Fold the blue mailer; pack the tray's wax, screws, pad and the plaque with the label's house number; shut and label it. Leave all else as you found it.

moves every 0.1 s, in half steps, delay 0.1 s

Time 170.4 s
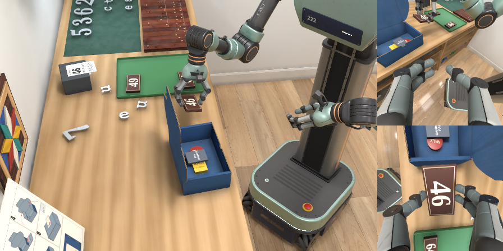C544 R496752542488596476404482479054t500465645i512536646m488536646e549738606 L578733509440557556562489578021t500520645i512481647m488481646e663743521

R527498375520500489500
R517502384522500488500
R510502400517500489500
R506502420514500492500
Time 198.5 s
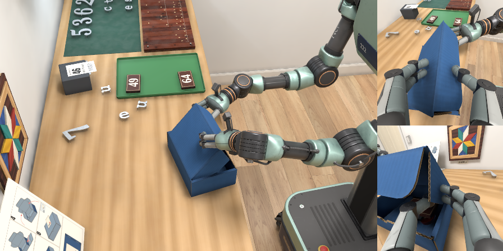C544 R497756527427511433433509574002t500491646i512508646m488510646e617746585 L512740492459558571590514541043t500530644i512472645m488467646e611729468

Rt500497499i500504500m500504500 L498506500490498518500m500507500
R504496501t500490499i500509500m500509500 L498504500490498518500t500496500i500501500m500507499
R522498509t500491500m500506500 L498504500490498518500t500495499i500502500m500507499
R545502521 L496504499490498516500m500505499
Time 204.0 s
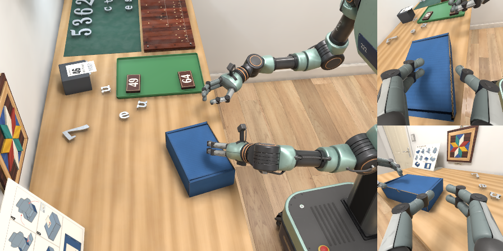C544 R509753553429512431430493571022t500480645i512519647m488519646e628746613 L518755494456554572590531532057t500537645i512463647m488462647e620735470

R472506535534486532500 L478488487515526499500t500488500i500513500m500513500
R471506538537484535500 L494490492508514500500t500497500i500502500m500502500
R467508544542482540500 Lt500492498i500507498m500507498
R465508547544482543500 Lt500495500i500505499m500506499
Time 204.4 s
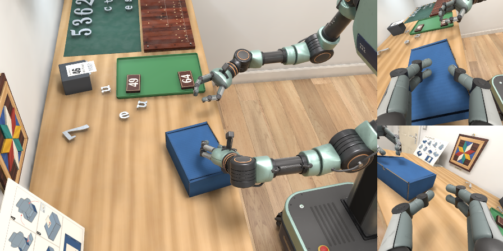C544 R501755562434514426429455554022t500480645i512519647m488519646e617741620 L512752492472547584595527517031t500524645i512476647m488476647e607723462

R463510545541482544500 Lt500492498i500508498m500507498
R461510544541480546500 Lt500501501i500500501m500500501
R462510542541480546500 Lt500498500i500501500m500501500
R463508545541480546500 Lt500492498i500505499m500506499
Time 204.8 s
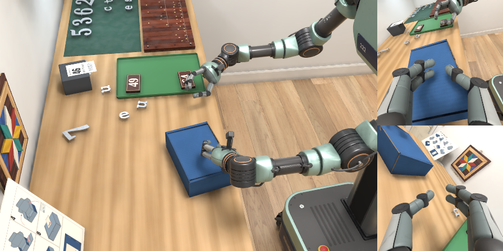C544 R493758571440516422443422527022t500480645i512519647m488519646e606737622 L512753492471547583595527517021t500519645i512481646m488481646e607723462

R465508545537480545500 Lt500501500i500501500m500500501
R463510545536478547500 Lt500496499i500504499m500504499
R469508536532482540500 Lt500505502i500498501m500498501
R483502519517490522500
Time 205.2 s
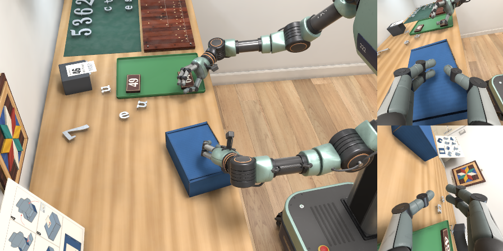C544 R486760579445518418467406502022t500480645i512519647m488519646e596731622 L512753492471547583595527517016t500516644i512484646m488483646e607723462

hold
R504498499502500502500
hold
hold
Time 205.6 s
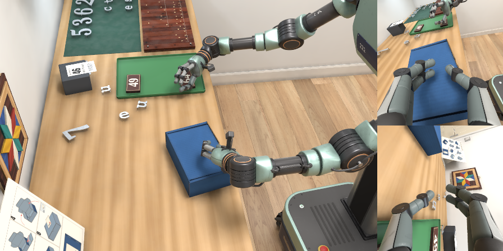C544 R484761582447518417477403493022t500480645i512519647m488519646e591729621 L512753492471547583595527517020t500519646i512482646m488482646e607724462

B501499500
B505494501
B512486502
B519478502
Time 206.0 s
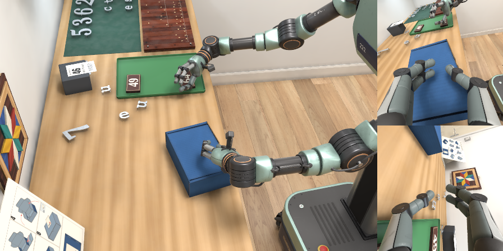C544 R483761582447518417477403493022t500480645i512519647m488519646e590729621 L512752492471547583595528517020t500519646i512482646m488482646e606723463

B526470503
L495500505 B532463503
B537457504
B542452505
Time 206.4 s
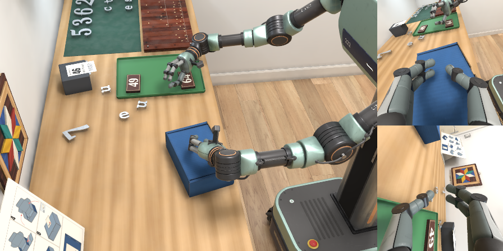C544 R468761591448518417477403493022t500480645i512519647m488519646e572729632 L498753501471547583594527518020t500519646i512482646m488482646e589723474

B544449505
B547447505
B546447505
B546447506
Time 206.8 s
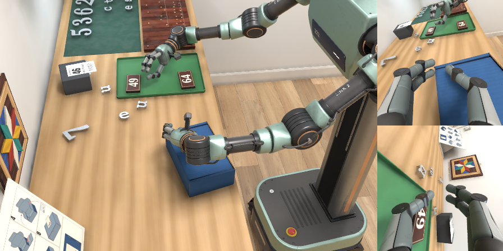C544 R444761604449518416477403493022t500480645i512519647m488519646e548729648 L475753515469547583594527519020t500519646i512482646m488482646e567723490

B545448506
B543451505
B539455504
B534461504
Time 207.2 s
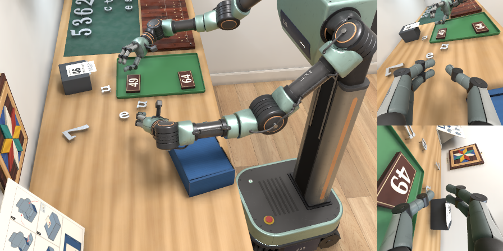C544 R423761616450518415477403492022t500480645i512519647m488519646e529729659 L455753527468547582594527521020t500519646i512482646m488482646e551723501

B529467503
B522474502
B516482502
B509490501
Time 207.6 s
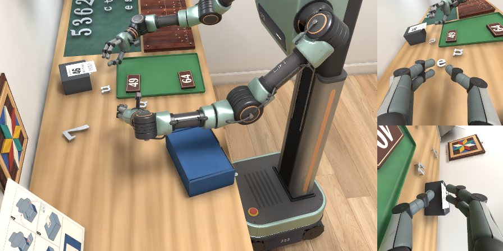C544 R407761624451518415477403492022t500480645i512519647m488519646e513729668 L440753536468547582594527521020t500519646i512482646m488482646e536724511

hold
hold
hold
hold
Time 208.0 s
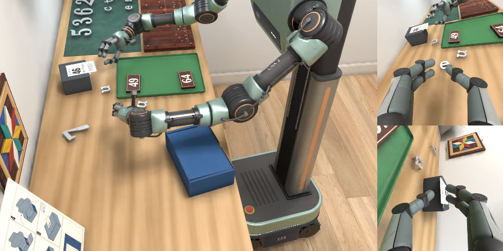C544 R405761626451518415478403492022t500480645i512519647m488519646e510729670 L438752537467547582594527522020t500519646i512482646m488482646e533723512

hold
hold
hold
hold
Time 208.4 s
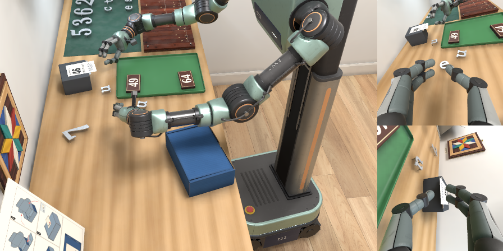C544 R404761626451518415477403492022t500480645i512519647m488519646e510729670 L437753537467547582594527522020t500519646i512482646m488482646e533723512

hold
hold
R483502487
R463506475500502500500
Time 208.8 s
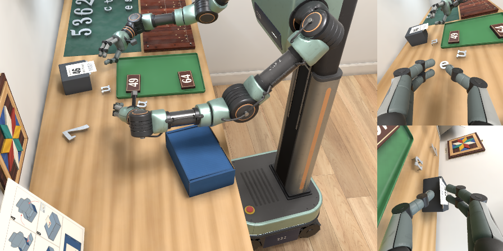C544 R404761626451518415477403492022t500480645i512519647m488519646e508728669 L437753537467547582594527522020t500519646i512482646m488482646e533723512

R455506462
R461506460
R472502465
R486500477
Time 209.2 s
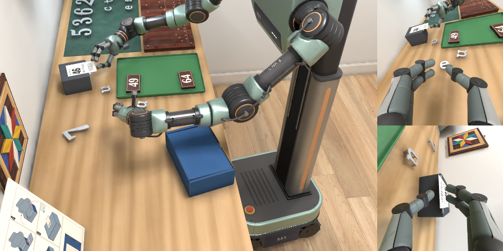C544 R396763619451518415477403493022t500480645i512519647m488519646e499722661 L437753537467547582594527522020t500519646i512482646m488482646e533723512

R495498488
R501498496
hold
Rt500504500i500495499m500497500
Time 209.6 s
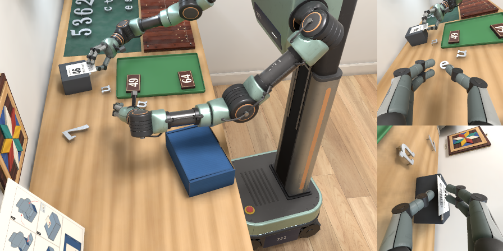C544 R393764616451518415477403492022t500480645i512519647m488519646e493717657 L437753537467547582594527522020t500519646i512482646m488482646e533723512

Ri500494499m500496500
Rt500504501i500494500
Rt500504500i500495500m500496500
Rt500505500i500496500m500496500
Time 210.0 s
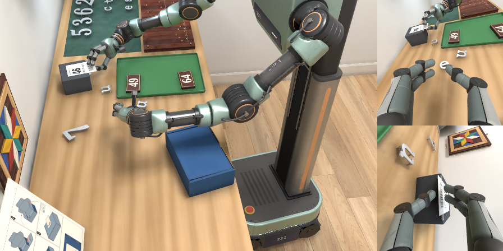C544 R393764616451518415477403492015t500483645i512514646m488516646e493717657 L437753537467547582594527522020t500519646i512482646m488482646e533723512

Rt500506500i500495500
Rt500505500i500495500m500496500
Rt500505500i500495500m500496500
Rt500505500i500495500m500496501
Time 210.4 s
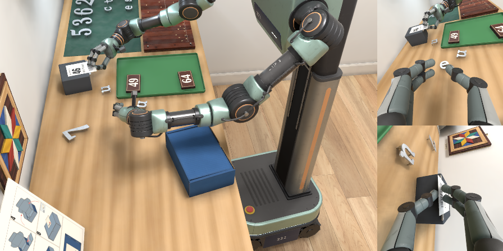C544 R393764616451518415477403492004t500489646i512510647m488512646e493717657 L437753537467547582594527522020t500519646i512482646m488482646e533723512

Rt500505500i500496500m500496500
Rt500502499i500499499m500499499
Rt500505497i500496498m500496498
Rt500509494i500493496m500493496
